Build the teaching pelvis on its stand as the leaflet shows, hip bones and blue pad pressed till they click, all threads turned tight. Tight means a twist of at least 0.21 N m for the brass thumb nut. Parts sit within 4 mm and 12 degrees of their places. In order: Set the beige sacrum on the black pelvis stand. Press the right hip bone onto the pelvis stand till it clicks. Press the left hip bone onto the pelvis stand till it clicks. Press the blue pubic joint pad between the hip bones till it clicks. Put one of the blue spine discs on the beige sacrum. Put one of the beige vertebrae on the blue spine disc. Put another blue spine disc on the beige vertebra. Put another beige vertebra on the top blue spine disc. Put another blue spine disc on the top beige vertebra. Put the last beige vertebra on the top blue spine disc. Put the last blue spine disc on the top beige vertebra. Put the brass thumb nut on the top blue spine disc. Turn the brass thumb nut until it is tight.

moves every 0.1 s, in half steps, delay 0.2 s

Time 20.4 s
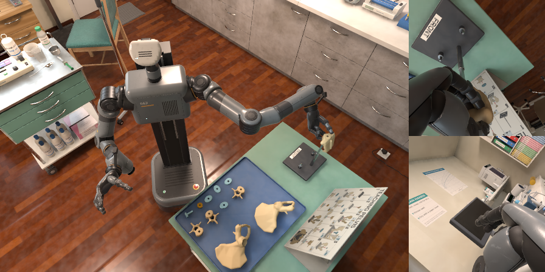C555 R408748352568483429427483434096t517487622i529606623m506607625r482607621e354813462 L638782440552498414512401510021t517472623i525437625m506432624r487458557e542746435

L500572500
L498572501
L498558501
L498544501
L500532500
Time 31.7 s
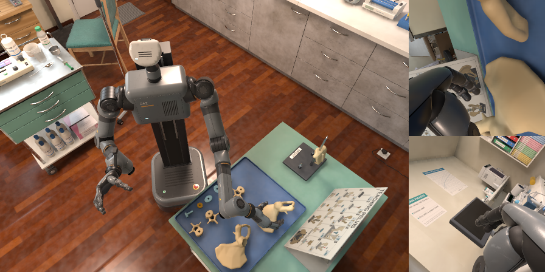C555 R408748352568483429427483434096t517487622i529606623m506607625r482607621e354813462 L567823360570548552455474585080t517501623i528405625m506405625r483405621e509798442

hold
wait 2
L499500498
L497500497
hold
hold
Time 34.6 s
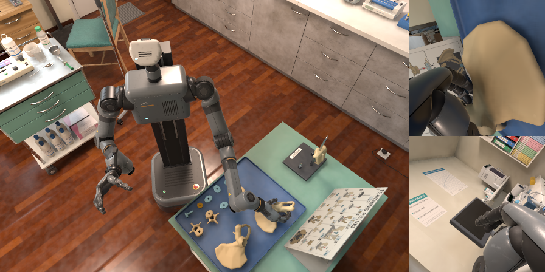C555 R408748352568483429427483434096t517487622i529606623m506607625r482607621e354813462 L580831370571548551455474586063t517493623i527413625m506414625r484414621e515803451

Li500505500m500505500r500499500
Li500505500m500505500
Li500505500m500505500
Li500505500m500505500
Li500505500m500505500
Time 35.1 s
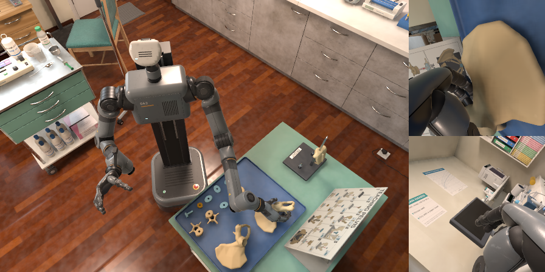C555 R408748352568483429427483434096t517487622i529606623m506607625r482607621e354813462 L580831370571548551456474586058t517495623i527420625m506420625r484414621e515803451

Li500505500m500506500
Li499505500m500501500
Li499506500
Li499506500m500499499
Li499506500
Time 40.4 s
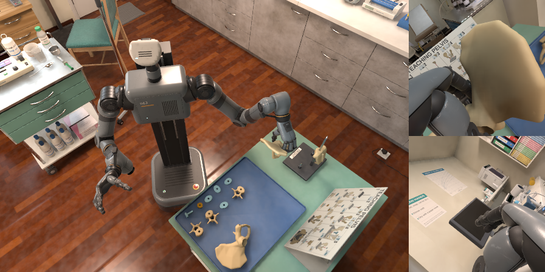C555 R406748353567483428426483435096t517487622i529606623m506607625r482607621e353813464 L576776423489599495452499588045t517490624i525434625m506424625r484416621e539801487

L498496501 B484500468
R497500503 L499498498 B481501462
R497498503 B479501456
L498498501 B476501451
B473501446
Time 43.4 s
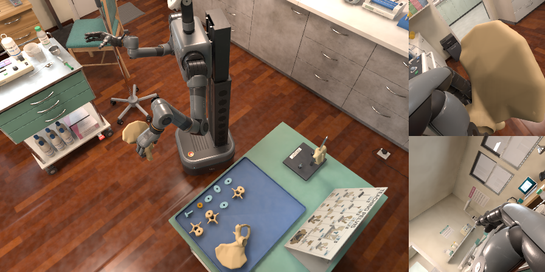C555 R336748593434483426429482568096t517487622i529606623m506607625r482607621e441813656 L421776430495599511583498555045t517490624i525434625m506424625r484416621e481801473

B488501477
R500500497 L502500499t504461491r500506500 B492501484
R499500496 L503500497 B495501489
L500500497
B496501502
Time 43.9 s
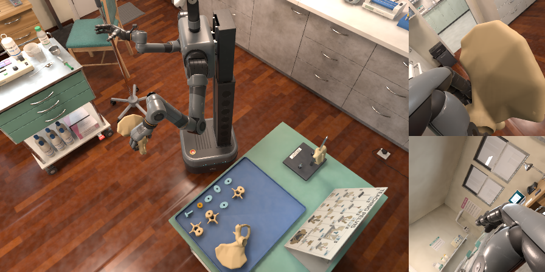C555 R343748606429483432434483573096t517487622i529606623m506607625r482607621e453813660 L415776437496599511587498549045t517490624i525434625m506424625r484416621e478801475

B489501513
B479501527
R508496501 L511494501500498503500 B471500545
R509494498 L513496500 B463499561
L510498497 B457497572
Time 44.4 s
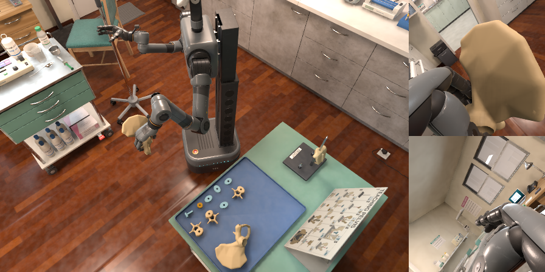C555 R349749601432483429431483570096t517487622i529606623m506607625r482607621e458813660 L429776435495599511585498553045t518490624i525434625m506424625r484416621e491801476

R503500497 B451496579
R503500500 Le507498496 B446495583
L504496505500500500500 B442494586
B441494587
R503498503 B441493585
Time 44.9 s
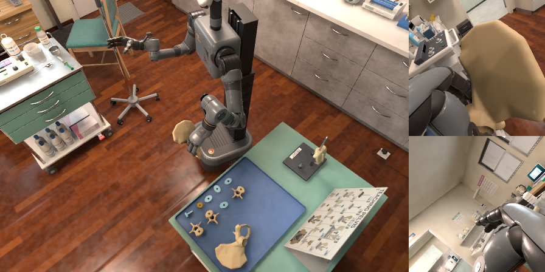C555 R376748568453483413415483550096t517487622i529606623m506607625r482607621e464813654 L496776430492599510568498573045t518490624i525434625m506424625r484416621e546801486

B442494581
B443494576
B447494569
B453495562
R497500503 L497498500 B460496550
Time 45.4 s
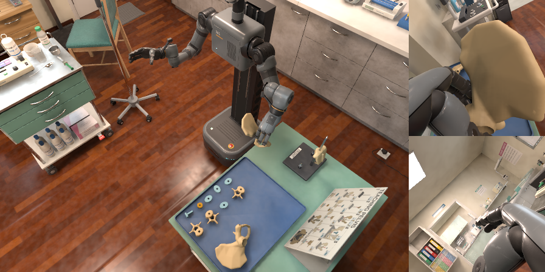C555 R415748543481483403404482522096t517487622i529606623m506607625r482607621e473813650 L571776446490599507543499590045t518490624i525434625m506424625r484416621e601801514

L490500498 B467497538
B475497528
R493504501 L493498498 B483498518
L495498497e491500495 B492498507
hold
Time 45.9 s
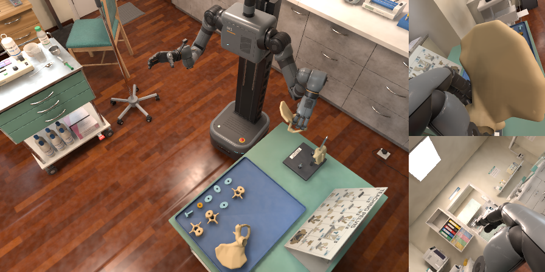C555 R437748537495483402402482508096t517487622i529606623m506607625r482607621e479813651 L606776464489599505529499596045t518490624i525434625m506424625r484416621e626801535

hold
R496502498
hold
hold
hold
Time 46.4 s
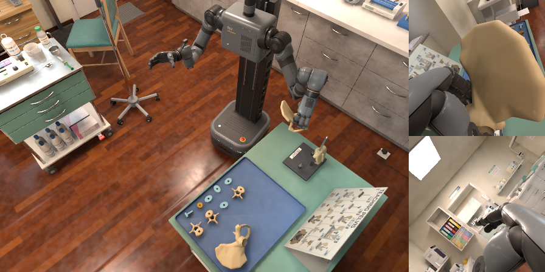C555 R436748537495483402402483508096t517487622i529606623m506607625r482607621e479813652 L604776463489599505530498595045t518490624i525434625m506424625r484416621e624801534

hold
hold
hold
L517510520502498512500e516510528 B500500500
L533522540504496523500e533518561
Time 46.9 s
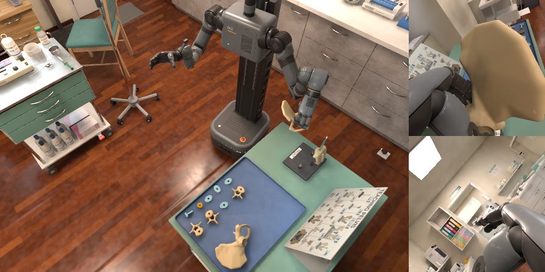C555 R436748537495483402402483508096t517487622i529606623m506607625r482607621e479813652 L605776463489599505529498596045t518490624i525434625m506424625r484416621e625801535

L549532555504496533500e539524587
L560538559508494540500e539522603
L571544550509492545500e538514604
L574546535509492545500e537502594
L574548517507494546500e533494577
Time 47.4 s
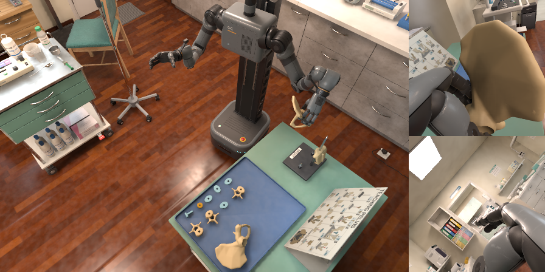C555 R437748537495483402402482508096t517487622i529606623m506607625r482607621e479813652 L618785476459591509525502597045t518490624i525434625m506424625r484416621e634806558

L572548502507492546500e525488552
L565548493509492545500e508496519
L555550485507492543500e495504494
L544550468507492543500
L537550454507492543500
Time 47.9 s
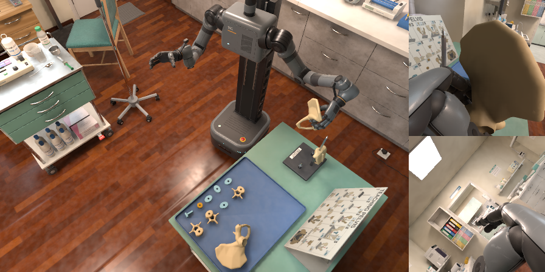C555 R437748537495483402402482508096t517487622i529606623m506607625r482607621e479813652 L635798477424564510517504598045t518490624i525435625m506424625r484416621e639805568

L531548440508492540500
L524546433506494539500t502461491i498522492m500513497r500506499
L515536443504494530500
L509524458504496520500
L503512479502498509500
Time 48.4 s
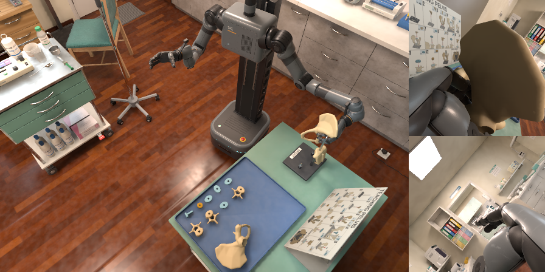C555 R437748536495483402402482508096t517487622i529606623m506607625r482607621e479813652 L642809462405531509510503599045t517490624i525435625m506424625r484416621e637802553

L501502494
hold
hold
hold
hold
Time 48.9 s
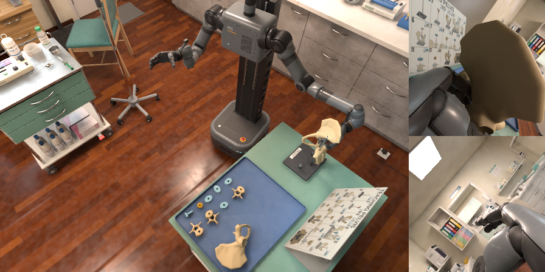C555 R436748537495483402402483508096t517487622i529606623m506607625r482607621e479813652 L642811459404527508509503600045t517490624i525435625m506424625r484416621e637801550

hold
L503498500
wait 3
L488510492500498500500
L480522485499496498500
L483526489
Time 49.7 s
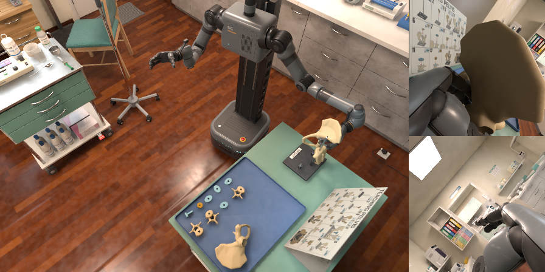C555 R436748537495483402402483508096t517487622i529606623m506607625r482607621e479813652 L643811458404527508509503600045t517490624i525435625m506424625r484416621e637801549

L491524495
L496524498
L500518500t504461491m500513496r499506500
L500510500
L500502500
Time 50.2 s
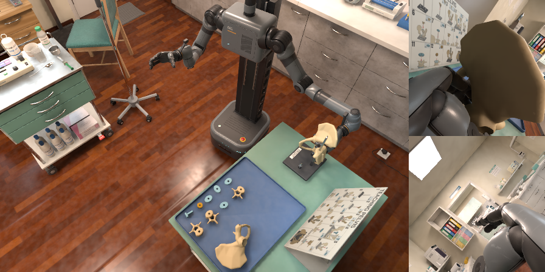C555 R436748537495483402402483508096t517487622i529606623m506607625r482607621e479813652 L639818456404527506508503600045t517490624i525435625m506424625r484416621e635802548

hold
hold
L500502500
L500508500
L500512500
L498512501
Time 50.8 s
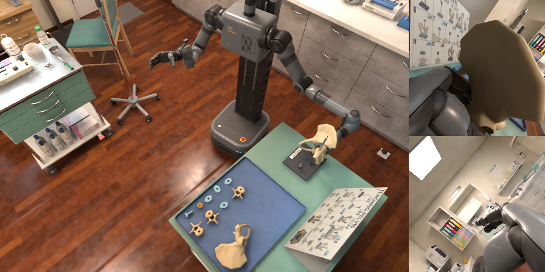C555 R436748537495483402402483508096t517487622i529606623m506607625r482607621e479813652 L639819456404528506508503600045t517490624i525435625m506424625r484416621e635802548

L498512501
L500516500r499506500
L500518500r499506500
L500520500503500500500r499506500
L500522500r499506500
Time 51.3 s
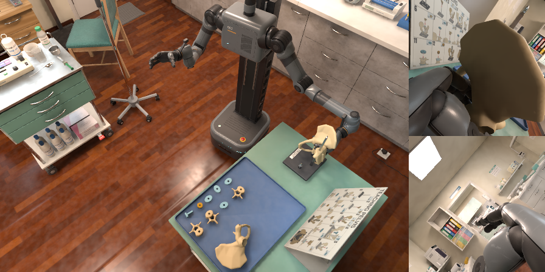C555 R436748537495483402402483508096t517487622i529606623m506607625r482607621e479813652 L639821456404527506508505600045t518491624i525435625m506424625r484416621e635802547

L500524500r499505500
hold
L500524500
hold
L500524500
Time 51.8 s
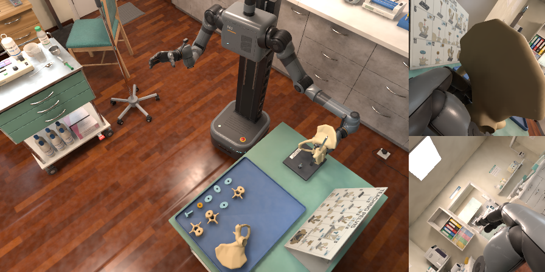C555 R436748538495483402402483508096t517487622i529606623m506607625r482607621e479813652 L639821456404527506508506600045t519490624i525434625m506424625r484416621e635801547

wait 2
L500506497503500500500
L499508498504500499500
L499508498506498501500
L500506500
L500506500
hold
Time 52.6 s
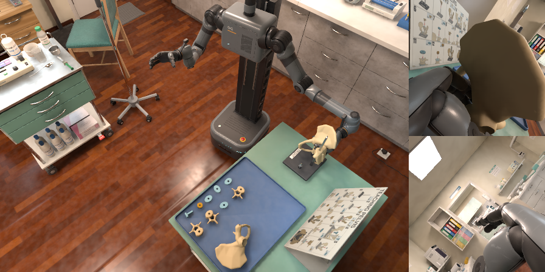C555 R436748537495483402402483508096t517487622i529606623m506607625r482607621e479813652 L639821456404527506507505600045t518491624i525435625m506425625r484416621e635802547

hold
hold
L500502500
L499500498
L499500498
L500498500t504460491m500512497
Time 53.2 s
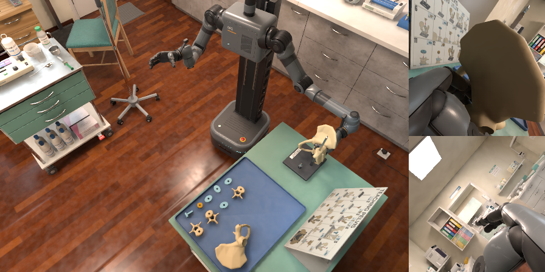C555 R436748537495483402402483508096t517487622i529606623m506607625r482607621e479813652 L639821456404527506507504600045t517491624i525435625m506425624r484416621e635802548

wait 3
Lt502479498i499511497m500506499r500503500
Lt500501500i500501500m500501500r500501500
Li500499500m500499500r500499500
Lt500501500i500499500m500498500r500498500
Lt501500500i500498500m500498500r500497500
Lt500501500i500498500m500497500r500496500
Lt500505500i501487499m500493500r499490500
Lt500509500i502477499m500488500r499487499
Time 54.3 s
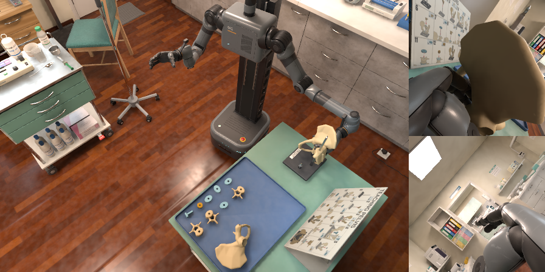C555 R436748537495483402402483508096t517487622i529606623m506607625r482607621e479813652 L639821456404527506507504600051t517494623i525432625m506421625r484414621e635802548

Lt500507500r499485499
Lt500502500r499494500
Lt500497500r500500501
Lt500496500r500505500
Lr500505500
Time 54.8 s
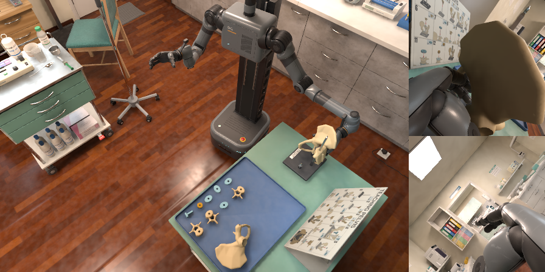C555 R436748537495483402402483508096t517487622i529606623m506607625r482607621e479813652 L639820456404527506507504600075t517501623i528409624m506410625r483399621e635802548

Lt500498500r500505500
Lr500504500
Lr500505500
hold
L507498496
L521494490
L539490488
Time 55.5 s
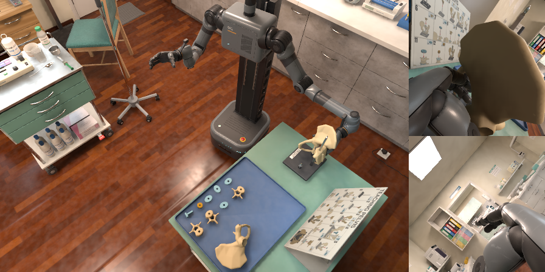C555 R436748537495483402402483508096t517487622i529606623m506607625r482607621e479813652 L640820456404527506507504600072t517498623i528409624m506410625r483409621e635802547

L559484490
L570478493499500498500
L569476495
L562466493496498493500
L548444489493492482500
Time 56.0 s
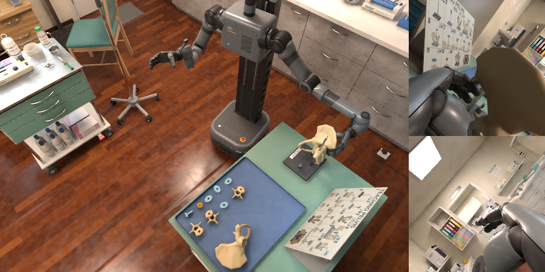C555 R437748537495483402402482508096t517487622i529606623m506607625r482607621e479813652 L653817454404527506507504600072t517498623i528409624m506410625r483409621e644786537

L537428488490488472500
L528414487486486465500
L526400484484484462500
L524394482482482460500
L523394481481482459500
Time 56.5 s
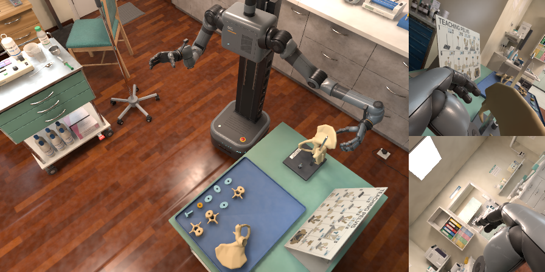C555 R436748537495483402402483508096t517487622i529606623m506607625r482607621e479813652 L665799450413548494500513599072t517498623i528409624m506410625r483409621e649785542

L523394481481482459500
L523396481482482460500
L523398481482482460500
L523396481481482459500
L523398481481482459500
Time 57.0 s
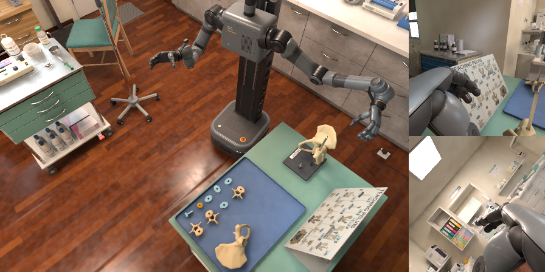C555 R436748537495483402402483508096t517487622i529606623m506607625r482607621e479813652 L673771444440574470491531595072t517498623i528409624m506410625r483409621e653781545

L520400481481484459500
L522400479481484459500
L523400481481482459500
L522400479481482459500
L522400479481482459500e511456491
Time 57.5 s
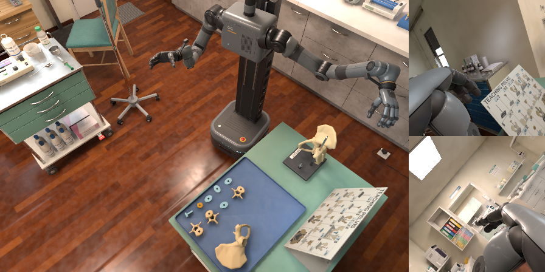C555 R436748537495483402402483508096t517487622i529606623m506607625r482607621e479813652 L681743438479584450492550586072t517498623i528409624m506410625r483409621e657771543

L522402479480482457500e510456494
L523402481480480457500
L523404481481480459500
L523404478481482459500
L523404478481482459500
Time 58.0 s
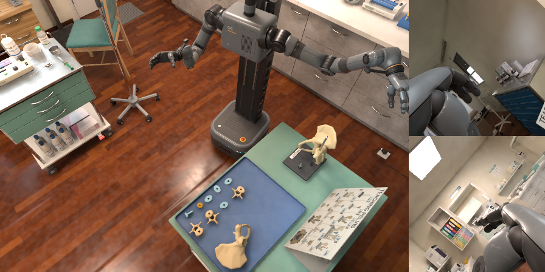C555 R436748537495483402402483508096t517487622i529606623m506607625r482607621e479813652 L689716433521574436500566575072t517498623i528409624m506410625r483409621e659758540

L523404478481482459500
L523406478483482457500
L522406479481482456500
L498420488478488455500
L469438500478494455500
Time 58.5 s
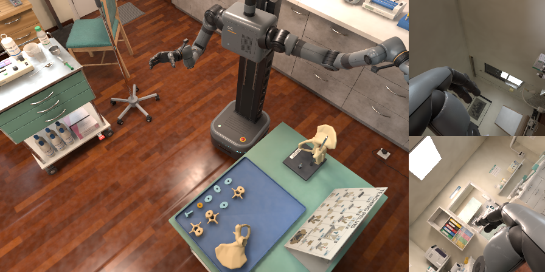C555 R436748537495483402402483508096t517487622i529606623m506607625r482607621e479813652 L696689427556547432516574565072t517498623i528409624m506410625r483409621e657745535

L436466517481502459500e512532514
L411488528485508460500
L400498534486510462500
L399500535486512465500
L402502532487514466500
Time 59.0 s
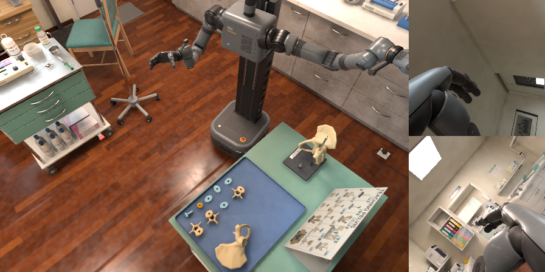C555 R436748537495483402402482508096t517487622i529606623m506607625r482607621e479813652 L682676430568510428545572553072t517498623i528409624m506410625r483409621e659754538

L399502532489514465500
L400502534489512465500
L403502534489512465500
L402502532487512466500
L402500532486512465500
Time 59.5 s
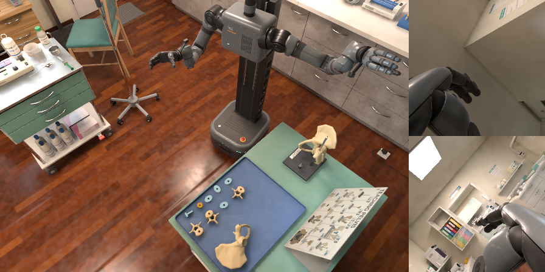C555 R436748537495483402402483508096t517487622i529606623m506607625r482607621e479813652 L654675439558479422572557539072t517498623i528409624m506410625r483409621e660764544

L402500532488514463500
L404500531489514465500
L402500532489512465500
L402498532488512463500
L402498532488512463500
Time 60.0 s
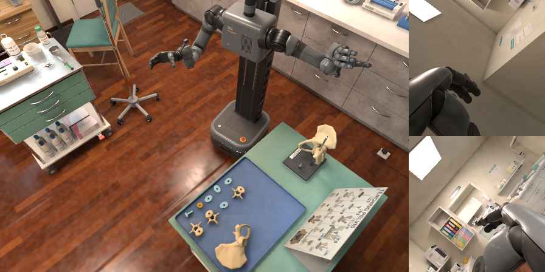C555 R436748537495483402402483508096t517487622i529606623m506607625r482607621e479813652 L626674448538453420591533524072t517498623i528409624m506410625r483409621e661765547

L404498531487512466500
L402496532489514465500
L404496531488512463500
L404496531488512463500
L404496531489512465500
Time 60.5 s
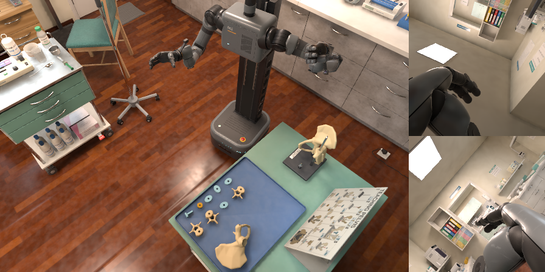C555 R436748537495483402402483508096t517487622i529606623m506607625r482607621e479813652 L598672457511436424599503512072t517498623i528409624m506410625r483409621e663757547

L404496531489512465500
L404496531486512465500
L404494531488514463500
L404494531489514465500
L418496527491510471500
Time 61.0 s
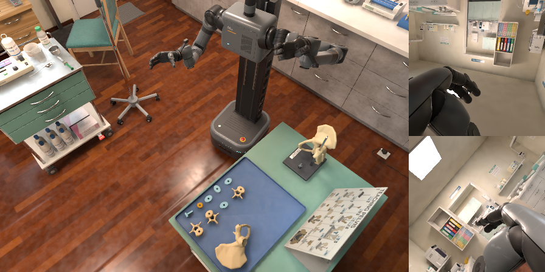C555 R436748537495483402402483508096t517487622i529606623m506607625r482607621e479813652 L571671466480429433595470503072t517498623i528409624m506410625r483409621e663740545

L436494523491508476500
L443494522490508479500
L433494522491510476500
L417494525490510469500
L425500516493508470500
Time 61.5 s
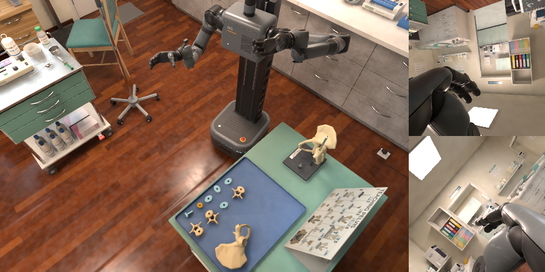C555 R436748537495483402402483508096t517487622i529606623m506607625r482607621e479813652 L550670473457431443585448499072t517498623i528409624m506410625r483409621e658726541

L461500506
hold
L507496502500500500500
L506498501
hold
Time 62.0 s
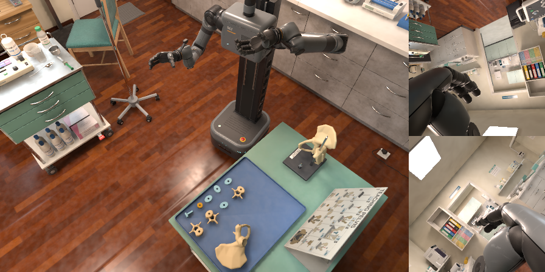C555 R436748537495483402402483508096t517487622i529606623m506607625r482607621e479813652 L537670476444436447576435498072t517498623i528409624m506410625r483409621e653722536

hold
hold
hold
L501498502
hold
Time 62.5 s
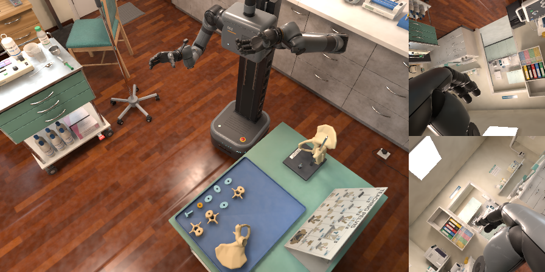C555 R436748537495483402402483508096t517487622i529606623m506607625r482607621e479813652 L538670476444436447576435498072t517498623i528409624m506410625r483409621e653722536

L498500501
hold
hold
L459496513494506484500
L418494527490510469500
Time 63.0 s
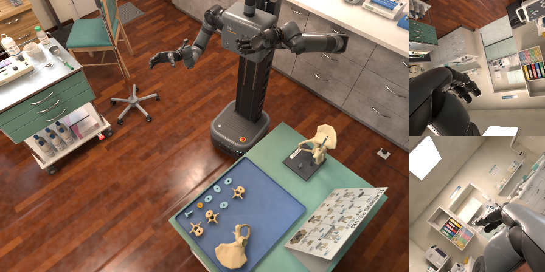C555 R436748537495483402402483508096t517487622i529606623m506607625r482607621e479813652 L538670476444436447576435498072t517498623i528409624m506410625r483409621e653722535

L396494532488512463500
L396496532486510462500e428452461
L419508528485508460500e441452479
L443522529480506454500e451454491
L481548521478500455500
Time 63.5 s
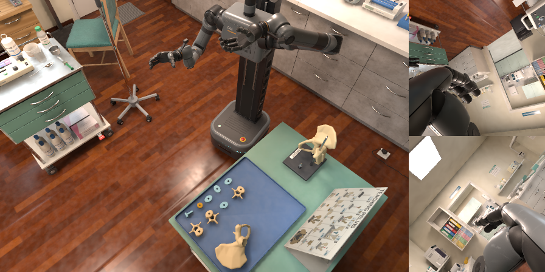C555 R436748537495483402402483508096t517487622i529606623m506607625r482607621e479813652 L516669483424450458555417500072t517498623i528409624m506410625r483409621e636711525

L512566511478496458500
L526574507477494457500
L529574507475494458500
L528576508475494458500
L526576509477492457500
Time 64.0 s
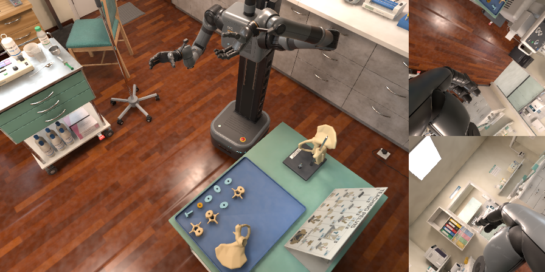C555 R436748537495483402402483508096t517487622i529606623m506607625r482607621e479813652 L513684487410475464520404517072t517498623i528409624m506410625r483409621e636709526

L525576511477492457500
L526574509478494458500
L526576509478494458500
L526576509477494457500
L525576511477492457500
